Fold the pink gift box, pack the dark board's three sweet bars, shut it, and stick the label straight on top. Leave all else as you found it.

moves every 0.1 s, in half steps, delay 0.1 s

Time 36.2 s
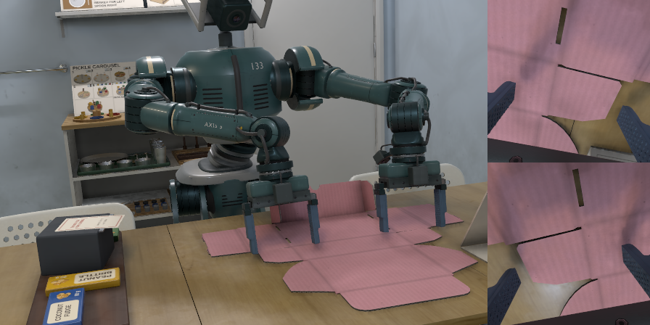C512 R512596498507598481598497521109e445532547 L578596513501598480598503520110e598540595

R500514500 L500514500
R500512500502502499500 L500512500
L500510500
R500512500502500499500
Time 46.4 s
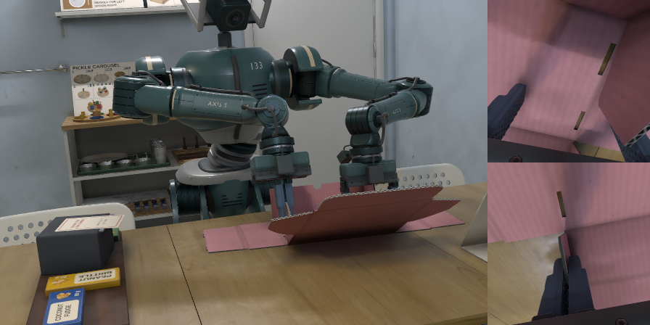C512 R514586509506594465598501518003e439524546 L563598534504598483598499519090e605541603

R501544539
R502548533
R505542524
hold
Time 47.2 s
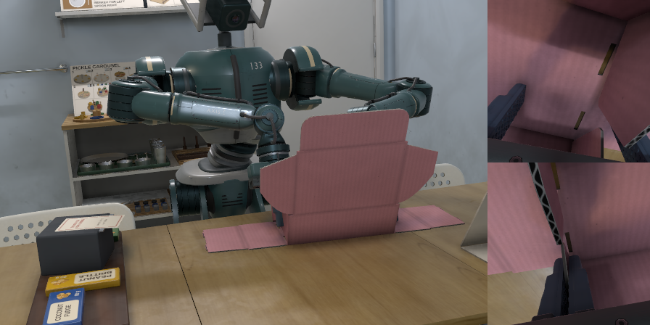C512 R513591518507593465598500519003e437526546 L563598534504598482598499519090e605541603

R505530511500498500500
R505534514500496500500
R504534512499496498500e500510500
R505536511499496498500e500508500
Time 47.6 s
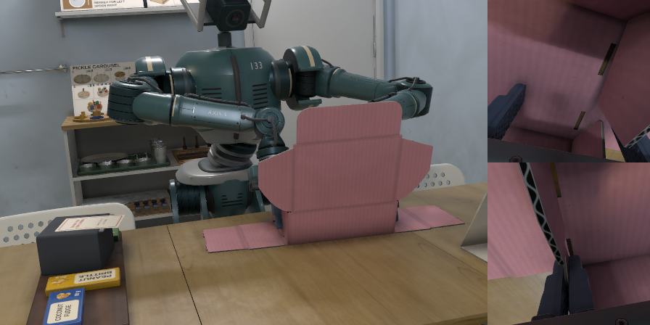C512 R513593520506592462598501519003e437527546 L563598534504598482598499519090e605541603

R504534509500496500500
R506528505
hold
hold
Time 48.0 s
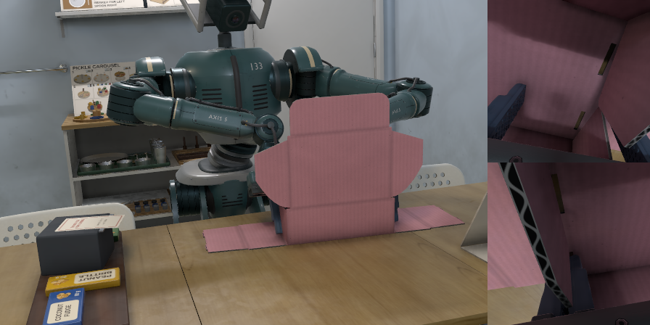C512 R513596521507591459598501519003e437527546 L563598534504598482598499519090e605541603

hold
R506516501504498499490 L507520510494500502490
L510504517487504499500
L512492523484506499500
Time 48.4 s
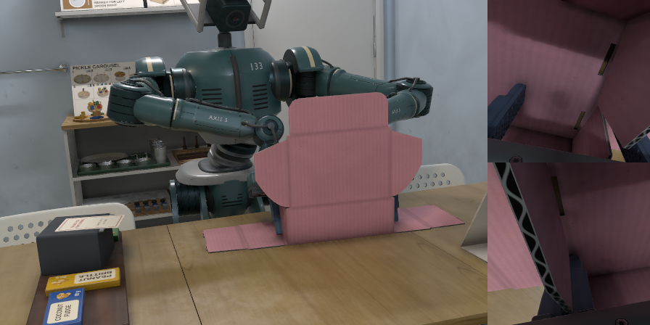C512 R513597521507591459598501519003e437527546 L563598534504598480598500518089e606541604

L508480521482506499489
L509478518479504498500
L509488516480502497500
L511496515482500499500
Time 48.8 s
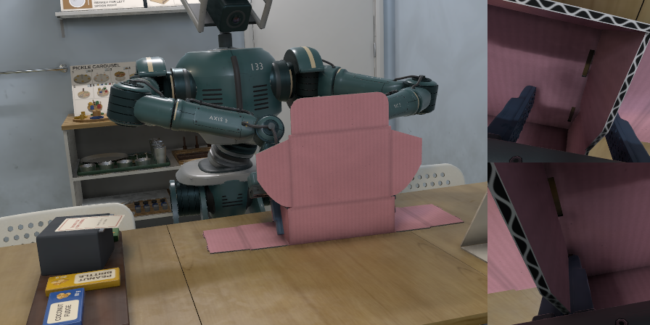C512 R513597521508591459598500519002e437527546 L565595538505595468599500514070e612540613

L509498516482500499490
L508506511482500499500
L505514504486500498500
L503520498
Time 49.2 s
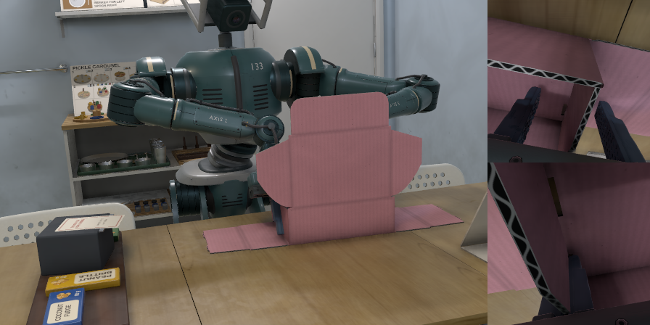C512 R513597521508591459598500519002e437527546 L567594542506588453599500514060e615540621

L501516492497500500491
L502512486
L503514480500500500489e496496488
L503514478e494498485
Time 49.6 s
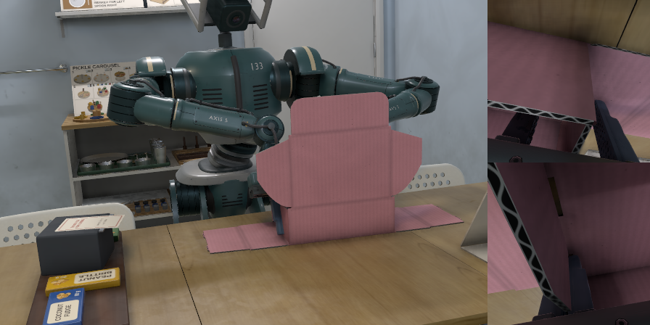C512 R513597521508591459598500519002e437527546 L567596541507586450599500513051e615542622

L503514478500500500488
L503512478
L503510480
L502508489
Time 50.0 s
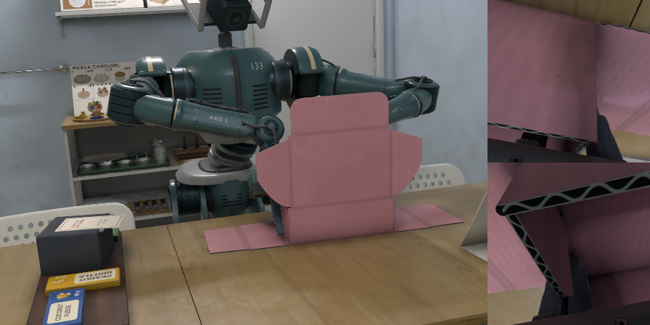C512 R513597521508591459598500519002e437527546 L568597536507587451599500513030e614541619

L501508494
hold
hold
L502508496500500500470
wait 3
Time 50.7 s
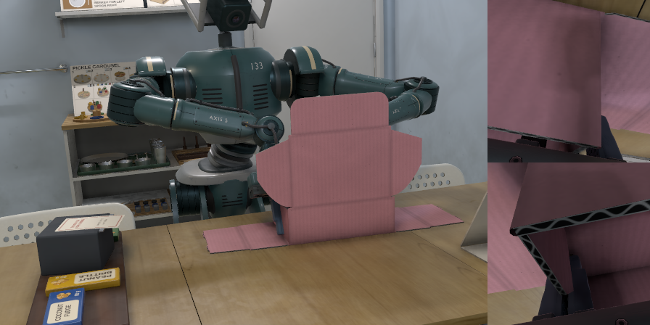C512 R513597521508591459598500519002e437527546 L568597535506587450599500513030e614541618

hold
L502506499
hold
hold
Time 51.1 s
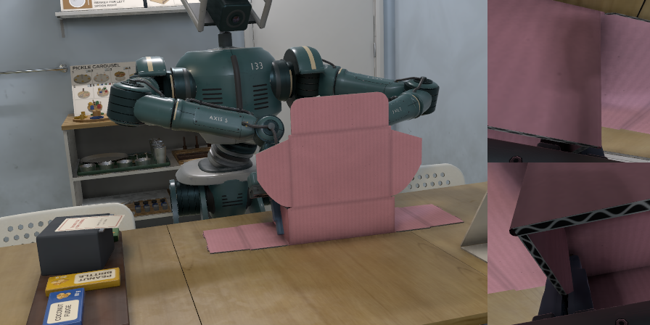C512 R513597521508591459598500519002e437527546 L568597535506587450599500513005e614541618

hold
hold
hold
hold
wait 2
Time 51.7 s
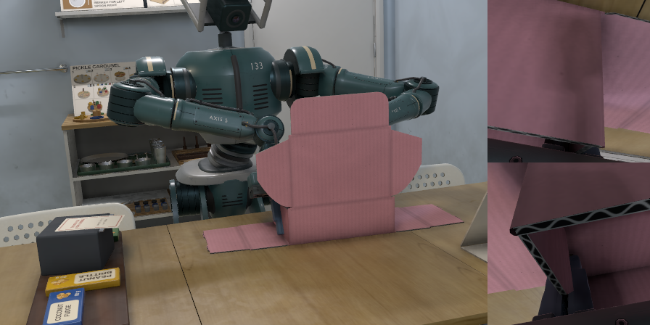C512 R513597521508591459598500519002e437527546 L569597535508587451599499515003e613541617

R502514503504498502518
hold
hold
L499508498
R504504505
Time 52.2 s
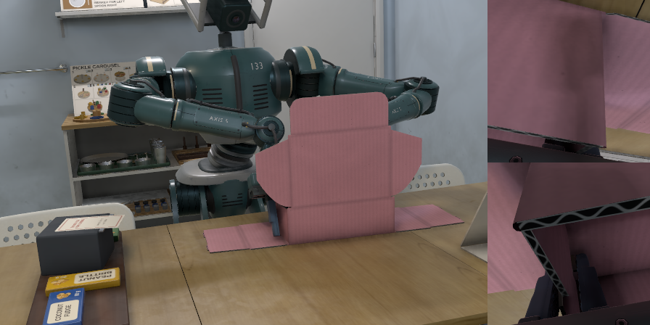C512 R513597521507591460598501520019e437527546 L569597535508586450599499514003e614541618

R501470519
R494432532 L501508502
R482414530504500495500 L515508514
R472422526509498488500e441460504 L531508525
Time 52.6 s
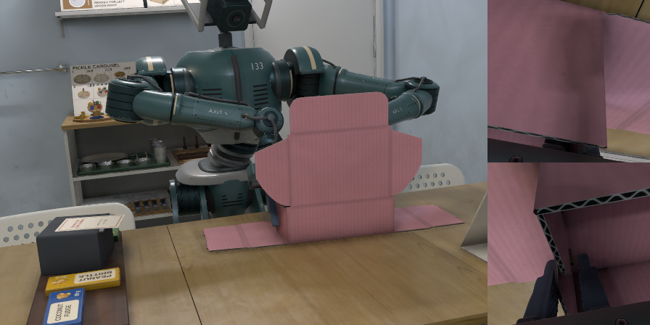C512 R513590525507592460598501520020e435524546 L569597535507586450599500514003e614541618

R461444518513496481500 L538508532
R455464513518496474500 L537508530
R448478511522496469500 L524508519
R444486509524496468480
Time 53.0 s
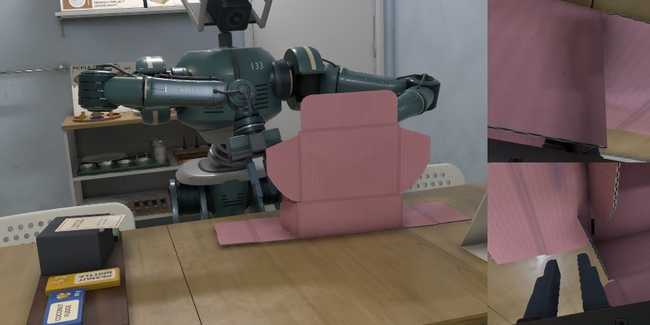C512 R506578529518593467597489521020e419519547 L574597540507586450599500513003e617540626

R442500505522496469500
R445512503522496469500
R446520500522494469500
R447526499522494469500
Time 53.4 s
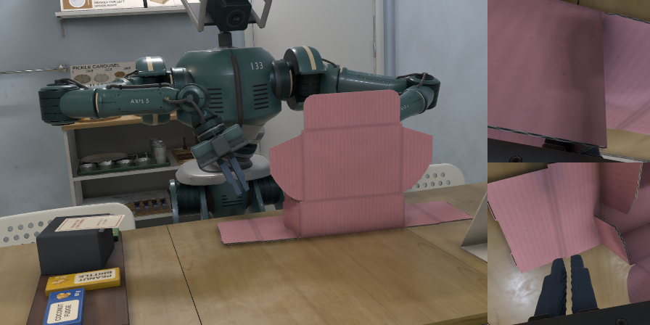C512 R492576531543589486589460520003e396527555 L576597541507587450599500513003e618539627

R449532498522496469500
R453534497522496469500
R453534497522496469500
R455534496520496470500
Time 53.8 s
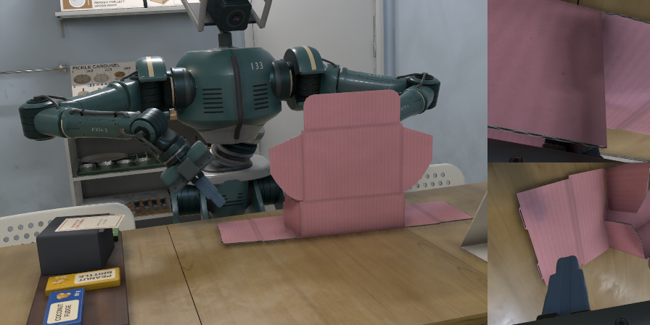C512 R481582531563577501576437514000e381535566 L576597541507587450599500513003e618539627

R472520496511496482500
R492506499
Re500492497
hold
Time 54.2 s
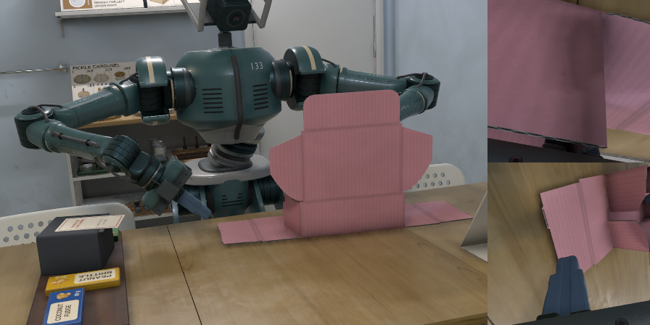C512 R475587530574567510566426510000e377540571 L576597541507586450599500513003e618539627

hold
L503504500500500510500
L502500499497500520500
L502500499498498524500
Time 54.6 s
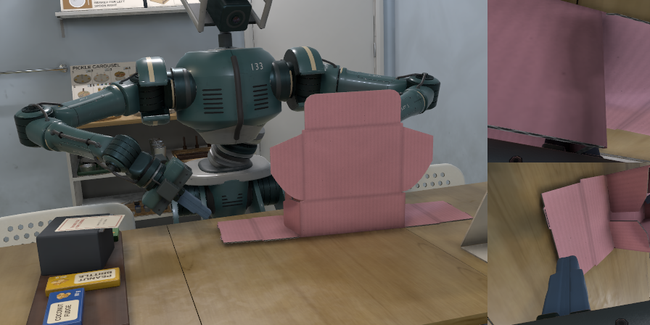C512 R475587530573567510567426510000e377539571 L576597541504586450599503513003e618540628

R506504501 L502498499497498522500
R528516504502500499500 L500498500498500514500
R552528509
R562534509
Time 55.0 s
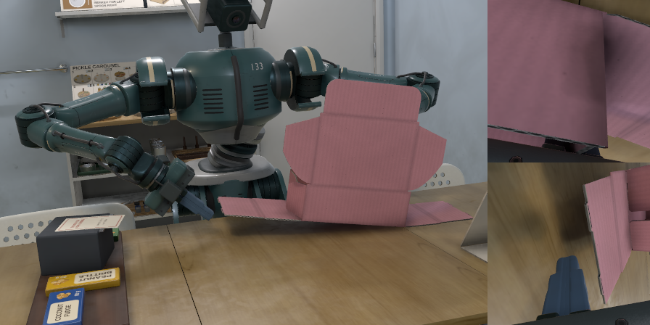C512 R477588530574567510566426509000e378540570 L576597541493585448598517513003e619539633

R559530509498502501510 L500500500500500500500
R539500506498502504500 L499502498501500492500
R518468504499500506521 L497502500503500483500
R516452501499500506500 L496502501503500478500
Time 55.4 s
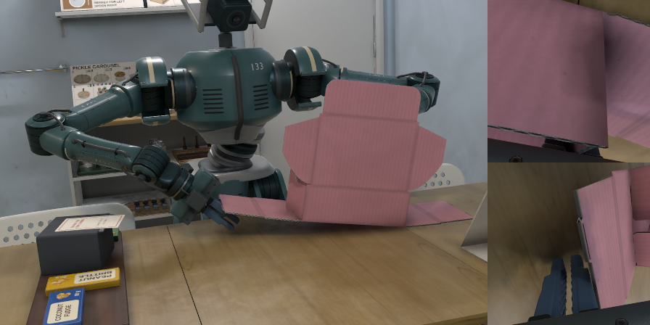C512 R489593532573568510567427509010e385542564 L577597541495586449598514514003e619539632

R527450500500500503519 L498502501503500478500
R537456500499500506500 L503506500
R543460501499500506520e536472471 L503514500503500490500
R551470502499500508500 L501520502
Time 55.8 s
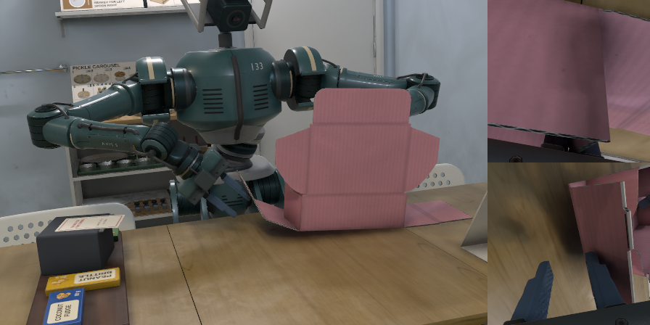C512 R494583532570571509570430509036e388538560 L576596541504586449599504513004e618540629

R558478502499500508521 L501524502
R558490502499500508500 L502524503
R560496501499500508512 L502524503503500498500
R562500499496500508500
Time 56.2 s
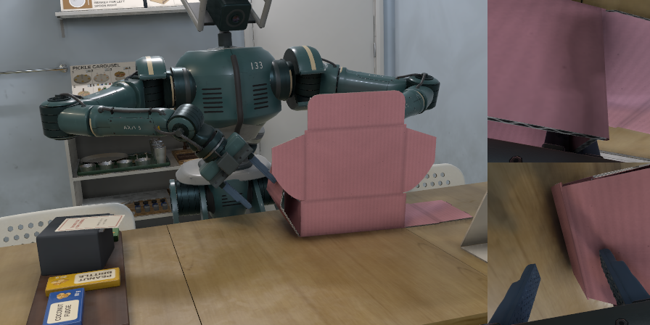C512 R505578533565575508575434510066e399533554 L576596541506586449599501513003e617540627

R562502499492500509500
R556506499485500511500e557478480
R550508498481502511496e557470483
R546512498480502517500
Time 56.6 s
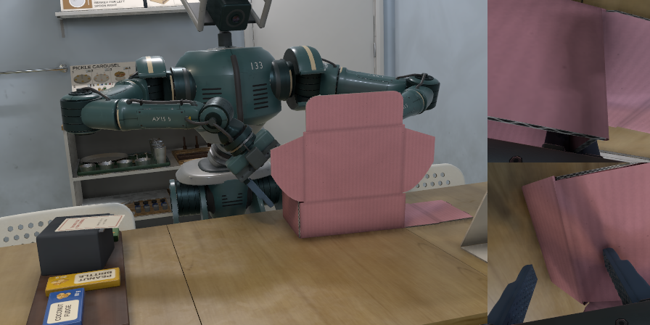C512 R516578534561579505578439513072e412530549 L576596541507586449599500514003e617540627

R538516497479504523493
R525522497479506525500
R515528497477506529494
R506530498477508529500
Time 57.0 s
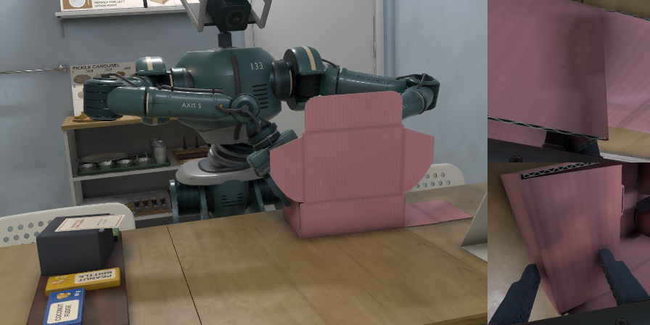C512 R525581533547587489587456520064e426523546 L576596541508586450599499514003e617540627

R504534499479508528488
R498538501479508528500
R498542504479510525486
R496544505482510523500e555494507
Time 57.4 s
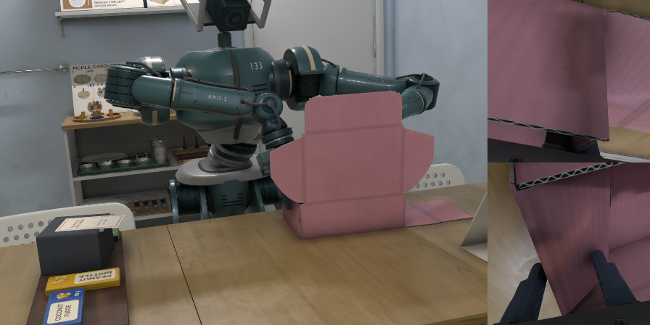C512 R524586533525592470596480520049e438518546 L576596541508586450599499514003e617540627

R496542505481508519490
R495536504481508514500
R497532502484506509490
R490520500494502505468
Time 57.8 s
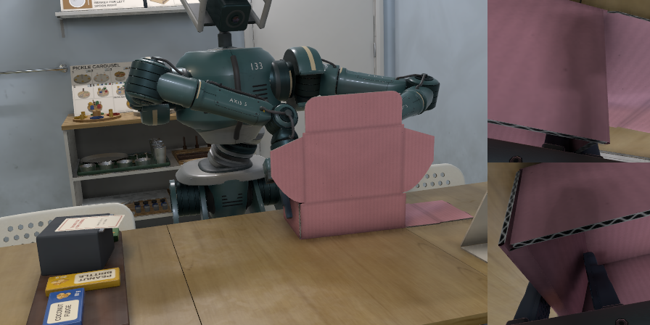C512 R523592533509588454599498514032e449516548 L576596541508586450599499514003e617540627

R487514499500500500500
R487510499
R490508500
R491506502
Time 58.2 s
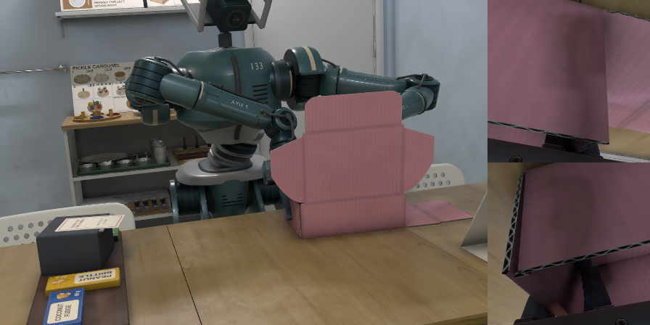C512 R522592533509586449599498513022e449516548 L576597541508586450599499514003e617540627

R493504500
R496502501
R498502501
hold
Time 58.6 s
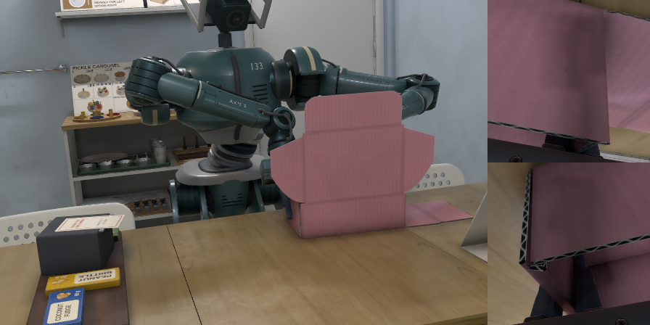C512 R520592533508586450599498513012e448516548 L576597541508586450599499514003e617540627

hold
R503510500503500500497
R503528500
R503542500
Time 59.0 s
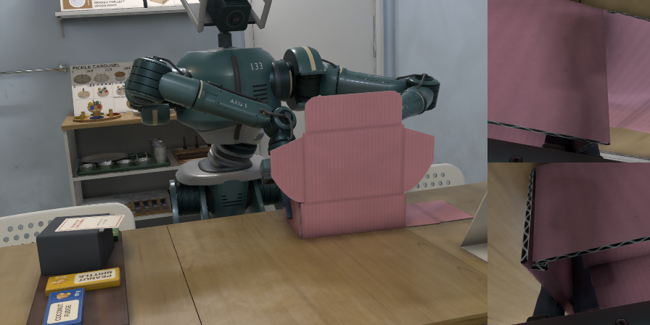C512 R520592533507586449599500513009e449516548 L576597541508586450599499514003e617540627

R501552502503500500508
R502548503
R502532499
R503532498
